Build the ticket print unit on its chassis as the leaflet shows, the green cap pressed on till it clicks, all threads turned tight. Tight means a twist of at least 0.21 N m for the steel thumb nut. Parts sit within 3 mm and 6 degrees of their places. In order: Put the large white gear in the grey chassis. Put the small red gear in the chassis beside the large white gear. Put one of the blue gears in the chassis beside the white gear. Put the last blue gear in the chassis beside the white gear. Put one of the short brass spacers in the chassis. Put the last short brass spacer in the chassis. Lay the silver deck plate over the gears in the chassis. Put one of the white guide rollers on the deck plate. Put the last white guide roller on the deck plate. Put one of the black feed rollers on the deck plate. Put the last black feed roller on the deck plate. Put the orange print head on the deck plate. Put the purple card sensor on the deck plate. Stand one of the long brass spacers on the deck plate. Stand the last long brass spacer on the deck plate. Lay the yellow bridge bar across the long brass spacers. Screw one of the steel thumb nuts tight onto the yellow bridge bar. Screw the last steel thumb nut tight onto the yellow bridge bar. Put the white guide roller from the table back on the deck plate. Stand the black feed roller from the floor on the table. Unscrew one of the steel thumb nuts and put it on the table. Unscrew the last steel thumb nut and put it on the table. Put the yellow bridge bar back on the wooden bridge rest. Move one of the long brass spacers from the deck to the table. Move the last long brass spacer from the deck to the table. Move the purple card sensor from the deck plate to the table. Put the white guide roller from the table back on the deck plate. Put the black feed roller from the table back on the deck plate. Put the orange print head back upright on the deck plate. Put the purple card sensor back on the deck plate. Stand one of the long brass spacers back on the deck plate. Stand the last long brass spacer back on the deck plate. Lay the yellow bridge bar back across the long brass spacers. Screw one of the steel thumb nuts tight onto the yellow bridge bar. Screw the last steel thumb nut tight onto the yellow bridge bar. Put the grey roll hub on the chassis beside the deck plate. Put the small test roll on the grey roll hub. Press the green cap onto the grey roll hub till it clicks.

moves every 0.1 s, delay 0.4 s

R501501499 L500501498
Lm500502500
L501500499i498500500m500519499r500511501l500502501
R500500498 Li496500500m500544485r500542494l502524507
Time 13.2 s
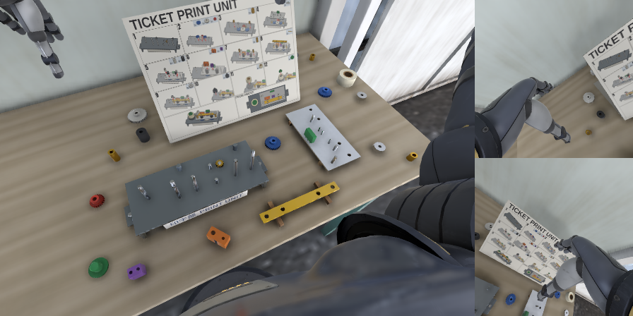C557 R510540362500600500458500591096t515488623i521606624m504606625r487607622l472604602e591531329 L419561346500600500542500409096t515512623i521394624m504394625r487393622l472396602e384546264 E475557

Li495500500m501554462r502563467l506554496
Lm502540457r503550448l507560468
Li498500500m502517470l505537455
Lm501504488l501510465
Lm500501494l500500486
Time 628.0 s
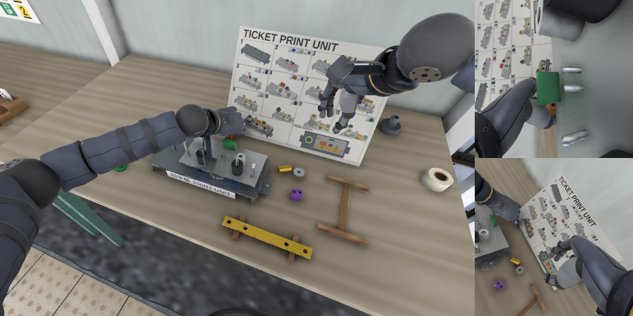C550 R549581344500600500482500598034t515522625i524571626m507571625r490540566l479540559e622533278 L491624380482579558405500470021t515470625i524434625m506435626r490460566l479461560e407583302 E500550

Li499508498m500508497r500500497l501499497
Lr500500497l501499497
Lt501484495m499509497r500500497
Lr500500497l500500498
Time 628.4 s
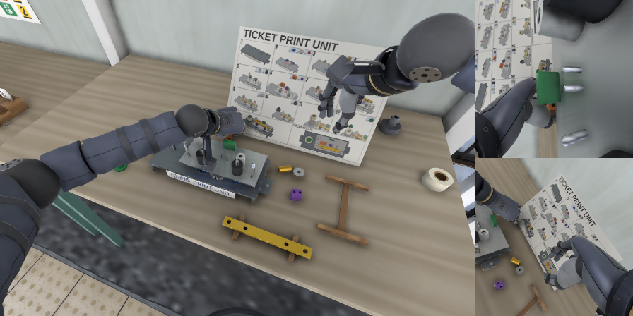C550 R549581344500600500482500598034t515522625i524571626m507571625r490540566l479540559e622533278 L491624380482579558405500470019t515470625i524436625m506436625r490460566l479461560e407583302 E500550

Lr500500497l500500498
hold
L499499498r500499497l500499498
L499496497
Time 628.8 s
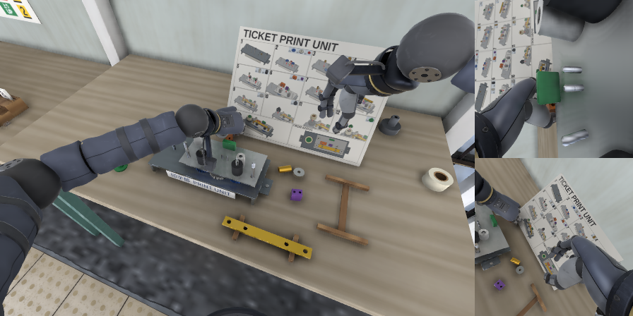C550 R549581344500600500482500598034t515522625i524571626m507571625r490540566l479540559e622533278 L491624380482579558405500470017t516468624i524436625m506436625r490460562l479460555e407583302 E500550

L498491497
L498487497r499499499l500499499
L498483497
L499479498
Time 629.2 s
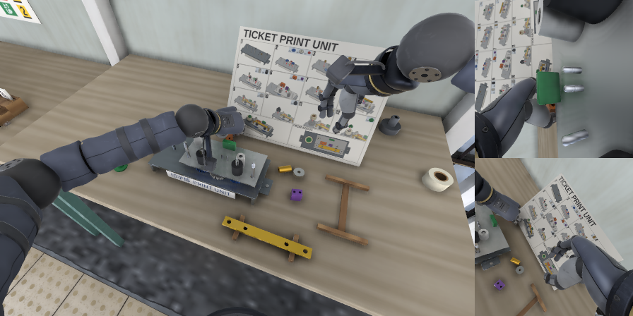C550 R549581344500600500482500598034t515522625i524571626m507571625r490540566l479540559e622533277 L491624380482579558405500470017t516468624i524436625m506436625r490460558l479460553e407583302 E500550

L499474499r500499499l500500499
L499472498e507482510
L499472498
L499477499
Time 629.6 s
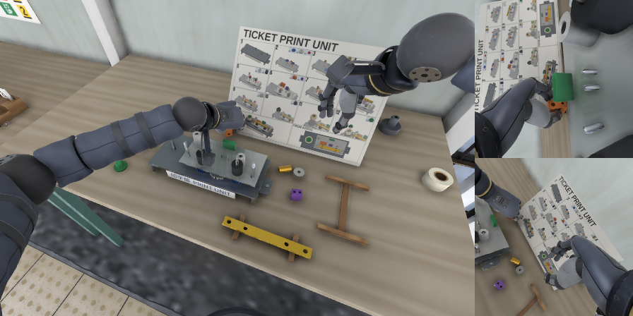C550 R549581344500600500482500598034t515522625i524571626m507571625r490540566l479540559e622533277 L491618379482579558405500470017t516468624i524436625m506436625r490458557l478458552e406581303 E500550

L499484499
L499492499
L499498498
hold
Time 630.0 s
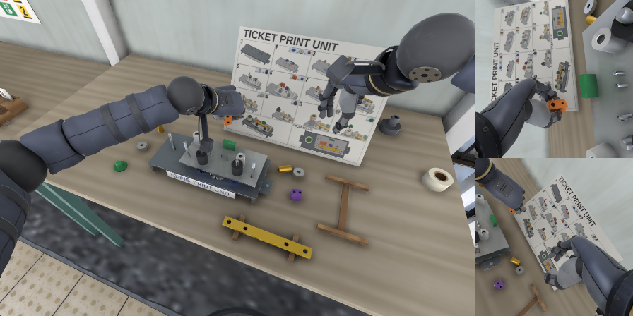C550 R549581344500600500482500598034t515522625i524571626m507571625r490540566l479540559e622533278 L491606379482579559405500470017t516468624i524436625m506436625r490458556l478458551e405574305 E500550

hold
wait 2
L495492500
L489485501499499500500
L480486503495494498500
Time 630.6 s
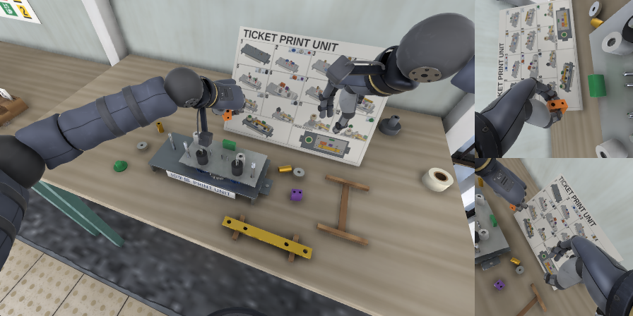C550 R549581344500600500482500598034t515522625i524571626m507571625r490540566l479540559e622533278 L491603379482579558405500470017t516468624i524436625m506436625r490458556l478458551e405572305 E500550

L473494505492489496500
L474499506490486495500
L479501505490485495500
L482501505491485495500t500484494r500499500
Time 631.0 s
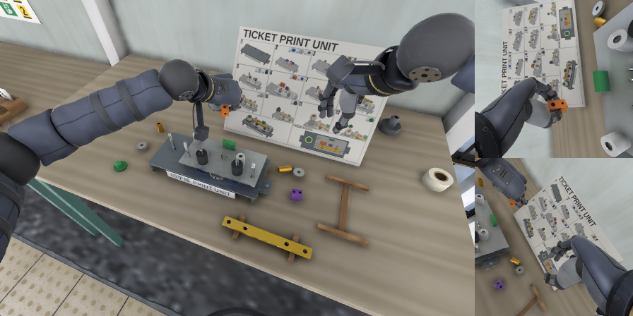C550 R549581344500600500482500598034t515522625i524571626m507571625r490540566l479540559e622533277 L488599380481580557405500469017t516468624i524436625m506436625r490458556l478458551e404570305 E500550

L484502504491485494500
L484503503491485493500
L484503503492485493500
L484503503492485492500
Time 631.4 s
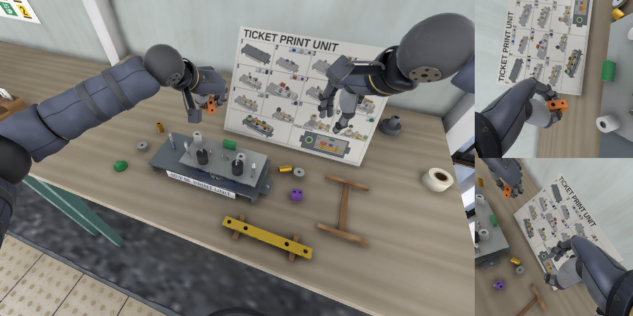C550 R549581344500600500482500598034t515522625i524571626m507571625r490540566l479540559e622533277 L479599382477589541413501450017t516468624i524436625m506436625r490458556l478458551e402569304 E500550

L484503503492485492500
L484504503493485492500
L483503503494485491500
L483503503494485490500
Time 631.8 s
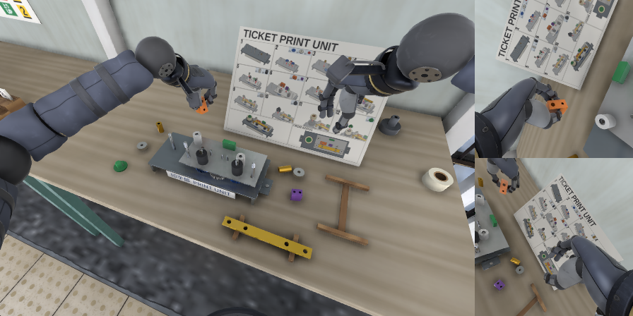C550 R549581344500600500482500598034t515522625i524571626m507571625r490540566l479540559e622533277 L472600383480595524427501432017t515468624i524436625m506436625r490457556l478458551e401569304 E500550

L483504503494485490500e503500502
Re501500498 L483504503495485490500
L483503503496485490500
L484504502497485489500
